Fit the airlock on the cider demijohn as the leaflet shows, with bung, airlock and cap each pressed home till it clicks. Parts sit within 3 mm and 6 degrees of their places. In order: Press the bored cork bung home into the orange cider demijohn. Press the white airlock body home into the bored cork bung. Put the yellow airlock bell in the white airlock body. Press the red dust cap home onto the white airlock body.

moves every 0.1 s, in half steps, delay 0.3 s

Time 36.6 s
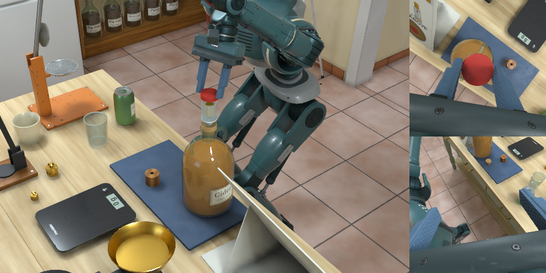C537 R491649685511557419403487478110e451677761 L504676524480592467414500551042e567670572

L500522500
L500522500
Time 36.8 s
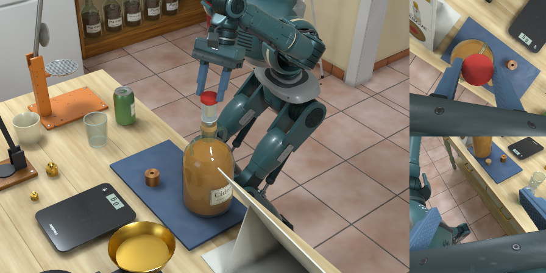C537 R491649685511557419403487478110e451677761 L505678524480592467414500551042e568672572

L500522500
L498522500504500498500
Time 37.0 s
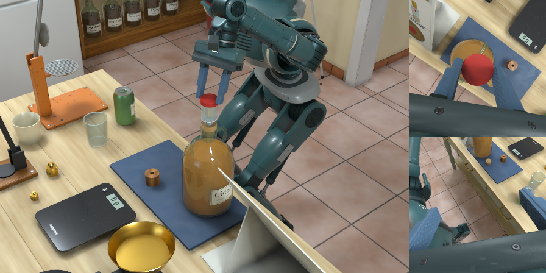C537 R491649685511557419403487478110e451677761 L505680524480592467414500551042e569673571

hold
hold
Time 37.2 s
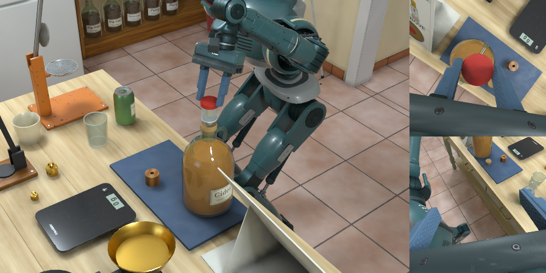C537 R491649685511557418403487478110e451677761 L505681524480592466414500551042e570674570

L498510498
L498498498
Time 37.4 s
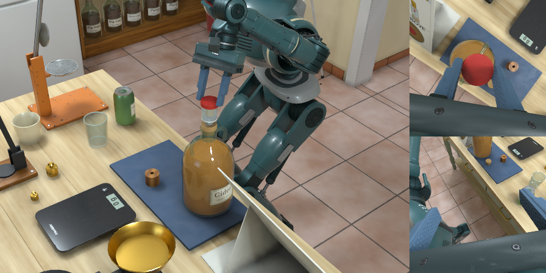C537 R491649686511557418403487478110e451677761 L505681524480592465414500551042e570674570

L498496500
hold
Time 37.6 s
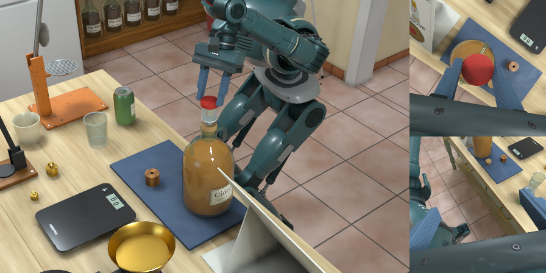C537 R491649686511557418403487478110e451677761 L505681524480592465414500550042e570674570

hold
L500496502500500502512
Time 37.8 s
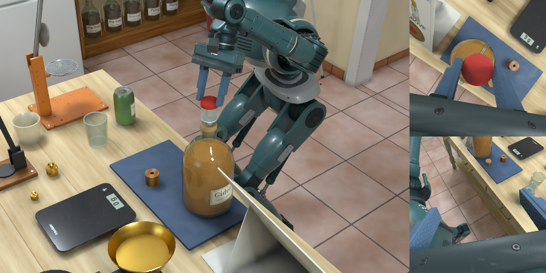C537 R491649685511557419403487478110e451677761 L505681524481592467414500551042e569673571

hold
hold
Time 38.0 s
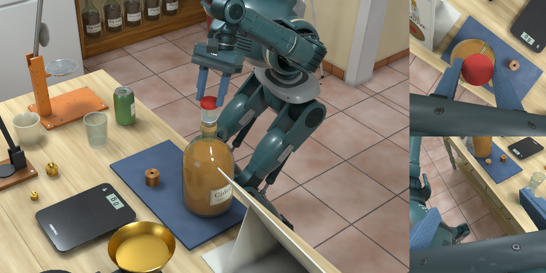C537 R491649685511557419403487478110e451677761 L505681524481593467414500551042e569673571

hold
L505490507502500500521
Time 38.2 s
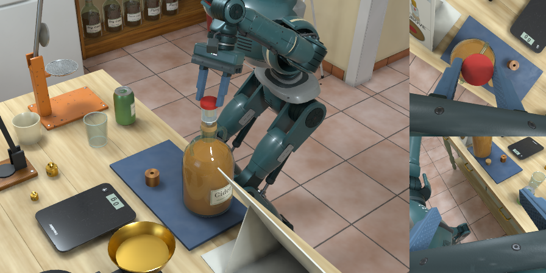C537 R491649685511557419403487478110e451677761 L505681524481593467414500551043e569673571

L513470523
L520458538
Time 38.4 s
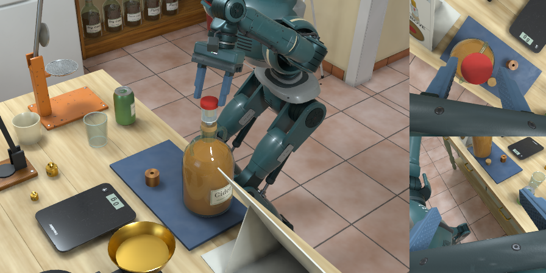C537 R491649685511557419403487478110e451677761 L504680524480592467414500551054e569673571

L530462551e533482508
L532474551e541484507
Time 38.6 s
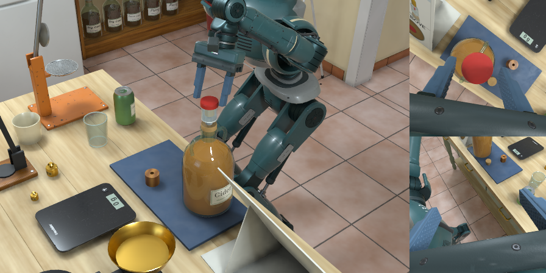C537 R491649685511557419403487478110e451677761 L505680525481593468414499551063e569673571

L527482541e535486508
L515490526e521488508
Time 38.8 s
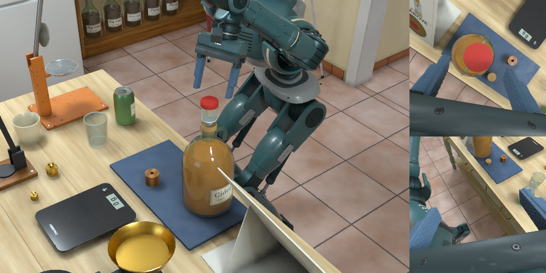C537 R491649685511557419403487478110e451677761 L507675529480593468414499551075e570671572

L505496511
hold
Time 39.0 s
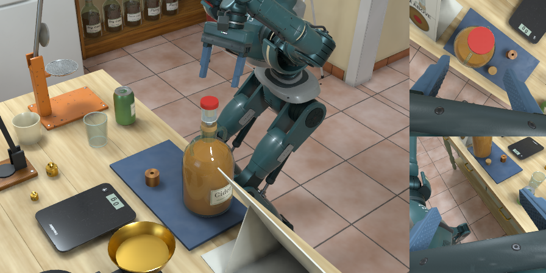C537 R491649685511557419403487478110e451677761 L510672533480592467414500551075e575669573

hold
hold
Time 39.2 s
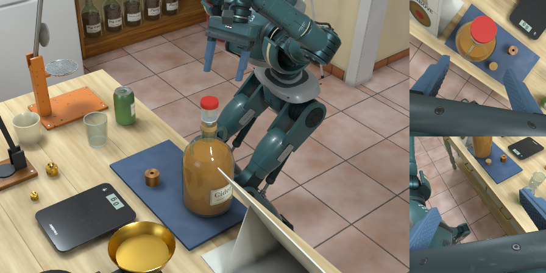C537 R491649685511557419403487478110e451677761 L513670538480593467414500551075e578668573

hold
hold
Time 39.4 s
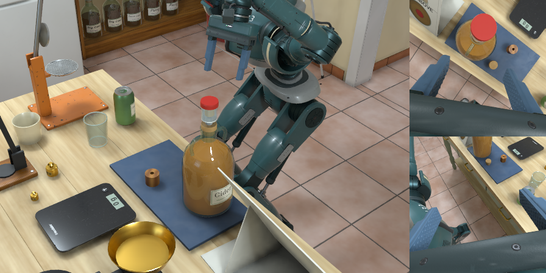C537 R491649685511557419403487478110e451677761 L513670538481593468414500551075e578668574

hold
hold
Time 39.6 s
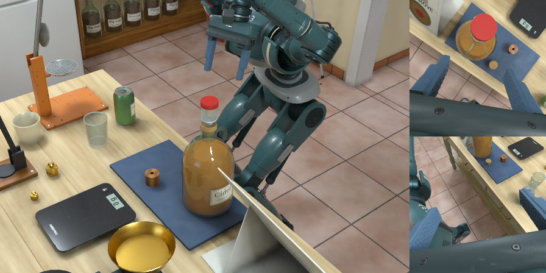C537 R491649685511557419403487478110e451677761 L513670538481593468414500551075e578668573

hold
hold
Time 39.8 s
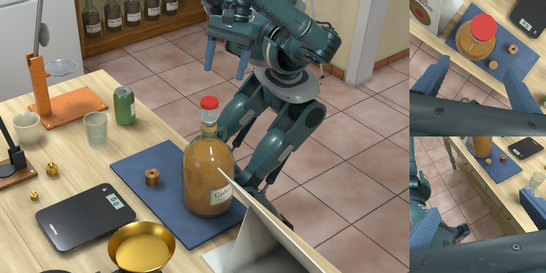C537 R491649685511557419403487478110e451677761 L513670538481593468414500551075e578668573

hold
hold
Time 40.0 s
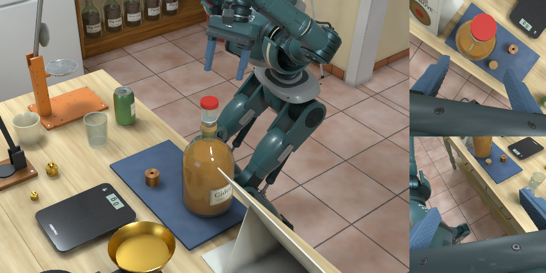C537 R491649685511557419403487478110e451677761 L513670538481593468414500551075e578668573

done
